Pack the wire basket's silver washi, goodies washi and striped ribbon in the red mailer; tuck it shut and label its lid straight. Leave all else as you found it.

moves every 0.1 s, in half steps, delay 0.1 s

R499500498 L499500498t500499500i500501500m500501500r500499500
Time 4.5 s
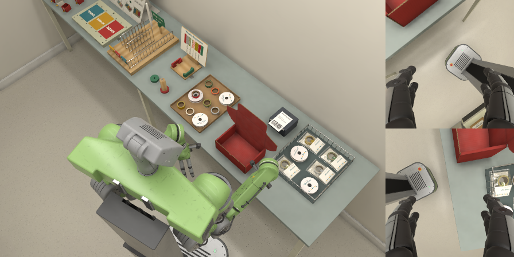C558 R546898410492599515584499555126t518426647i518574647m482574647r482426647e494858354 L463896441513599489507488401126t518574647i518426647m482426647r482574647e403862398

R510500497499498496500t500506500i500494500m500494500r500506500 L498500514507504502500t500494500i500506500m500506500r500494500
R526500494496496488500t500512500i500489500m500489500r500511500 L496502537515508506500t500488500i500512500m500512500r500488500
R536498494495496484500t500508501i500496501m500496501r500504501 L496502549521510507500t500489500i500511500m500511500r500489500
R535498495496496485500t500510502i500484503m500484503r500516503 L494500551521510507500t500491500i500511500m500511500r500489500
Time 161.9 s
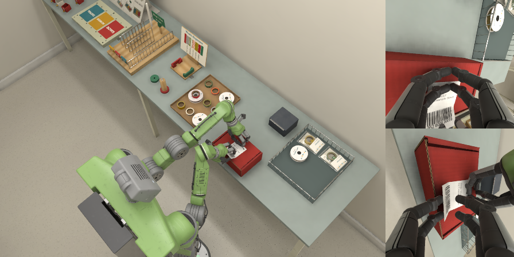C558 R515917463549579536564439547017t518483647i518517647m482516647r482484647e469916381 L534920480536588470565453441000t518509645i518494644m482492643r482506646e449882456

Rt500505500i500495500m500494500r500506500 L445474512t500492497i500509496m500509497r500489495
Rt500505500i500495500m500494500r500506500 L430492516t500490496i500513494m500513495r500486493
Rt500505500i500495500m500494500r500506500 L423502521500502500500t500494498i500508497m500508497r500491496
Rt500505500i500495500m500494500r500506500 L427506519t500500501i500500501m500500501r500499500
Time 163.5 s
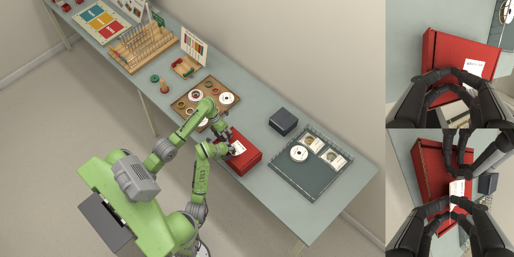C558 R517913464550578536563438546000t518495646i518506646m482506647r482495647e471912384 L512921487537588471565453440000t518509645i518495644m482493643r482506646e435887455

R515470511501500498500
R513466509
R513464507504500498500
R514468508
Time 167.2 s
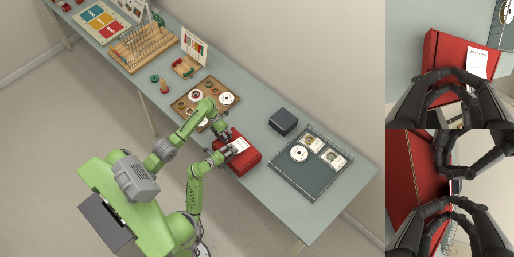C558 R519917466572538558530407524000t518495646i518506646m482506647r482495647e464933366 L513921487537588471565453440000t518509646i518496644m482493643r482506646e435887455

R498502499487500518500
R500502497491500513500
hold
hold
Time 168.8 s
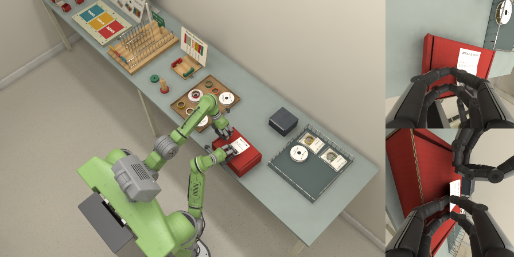C558 R519919466567552553541415532000t518495646i518506646m482506646r482495647e465929370 L513915487534590472565456438000t519507645i518494645m482492644r482504645e437882456

hold
Lt500496499i500504498m500504498r500495498
Lt500492496i500510494m500511494r500489494
Lt500491495i500512493m500513493r500486492
Lt500498499i500502499m500502499r500497498
Lt500501500i500499501m500500501r500499500e500488500
Re499504504 Lr500499500e498478499
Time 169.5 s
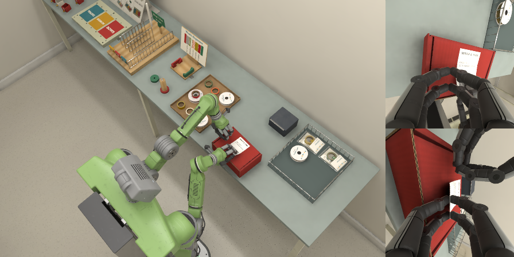C558 R519919466567552553541415532000t518495646i518506646m482506646r482495647e465929370 L513915487534590472565456438000t518507644i518495644m482492644r482504645e437882456

R500498497 L502498497503502502500t500506501i500494502m500495501r500505501
Ri501487494m501481490r501517491 L506500495505502506500t500517502i500482502m500485501r500518502
Re500496503 L512498494509504509500t500523501i500475501m500479501r500525501e523502499
L514500491512506511500t500518501m500482501r500521501e527502497
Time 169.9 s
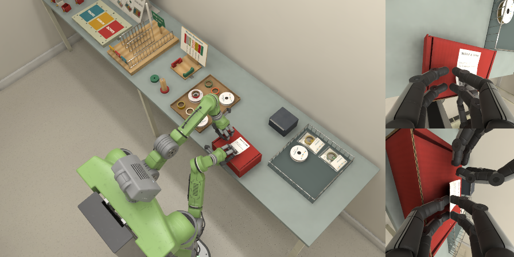C558 R519918466567552553541415532000t518495646i518506646m482506646r482495647e465930370 L514915487531592474566460436021t518519646i518483647m482482646r482515647e439879455

L517498490515506513500t500508500m500490500r500512500e530492492
L520498490517506514500i500497500m500497500e534486490
L523500489518508516500t500499500r500501499e538486488
L523500489520510517500i500501500e541488488
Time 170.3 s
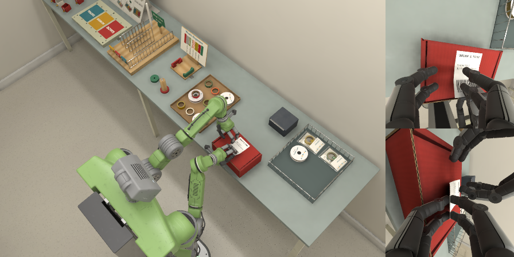C558 R519918466567552553541415532000t518495646i518506646m482506646r482495647e465929370 L518915486520597483566474429047t518532646i518468647m482469646r482531647e446876453

L523500489520508517500t500499500m500501500r500499500
L523500489518508516500t500499500i500501500
L517504490515508513500i500501500
L513510492512506511500i500501500
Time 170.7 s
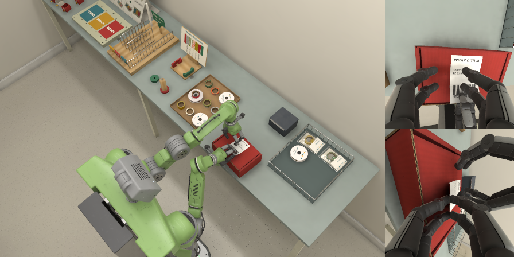C558 R519919466567552553541415532000t518495646i518506646m482506646r482495647e465930370 L523916484507600496563492422045t518530646i518469647m482470646r482530647e454873450

L507514493510502507500t500499500i500501500
L502514497i500501500m500501500r500499500
L500516497502500501500i500501500
Rt500508497i501488495m501481490r501517491 L498516499
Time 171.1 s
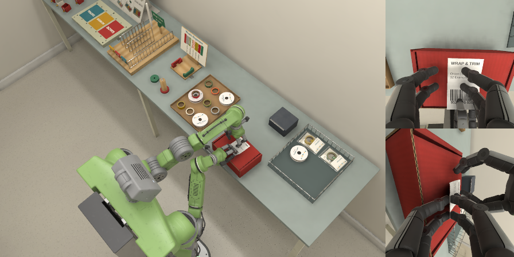C558 R519919466567552553541415532000t518495646i518506646m482506646r482495647e465930370 L525919483502600501562500421043t518529646i518470647m482470646r482529647e456875449

R500498500 L498518499
L498518499e500508500
Re499502504 L497520500e497500498
L497522500e497502498
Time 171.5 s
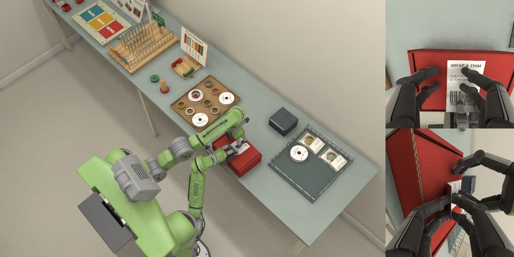C558 R519919466567552553541415533000t518494646i518506646m482506647r482495647e465930370 L525920483502600501561499421043t518529646i518471646m482471646r482528646e456874449

Ri501488494m501481490r501518491 L497522500r500501501e498510499
Ri501488494m501481490r501518491 Le498512499
Ri501488494m501481490r501517491
Ri501488494m501481490r501517491 Lt500495499i500507499m500507499r500494500
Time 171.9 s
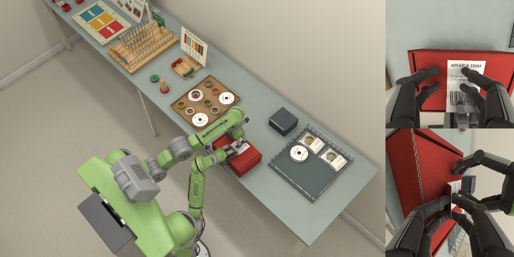C558 R519919466567552553541415533000t518494646i518506646m482506647r482495647e465930370 L525921483503600501561499421043t518530646i518471646m482471646r482529646e456873449

Rt500507497i501490496m501484492r501514493 Lt500491498i500513497m500513497r500488498
Rt500503498i500496498m500494497r500506497 Lt500489497i500517496m500516496r500483496
R498494499t500499500i500501500m500501500r500499500 Lt500494499i500510498m500508498r500488498
Rt500499500i500501500m500501500r500499500 Lt500498501i500500501m500499501r500498501
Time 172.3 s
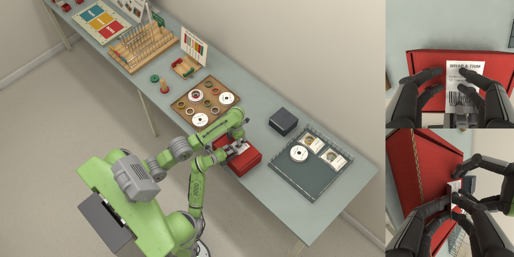C558 R519919466567553553541415533000t518494646i518506647m482507647r482494647e465930370 L526921483503600501561499421023t518523644i518484643m482484643r482517643e456874448

R498496499t500498500i500502500m500502500r500498500 L493516503502500504500t500505503i500488504m500488504r500511504
Rt500498500i500503500m500502500r500498500 Lt500508503i500487503m500487503r500513503
Rt500496500i500505500m500506500r500495500 Lt500508503i500488502m500488503r500514503
Rt500492500i500507500m500507500r500491499 Lt500508502i500490502m500489502r500514503
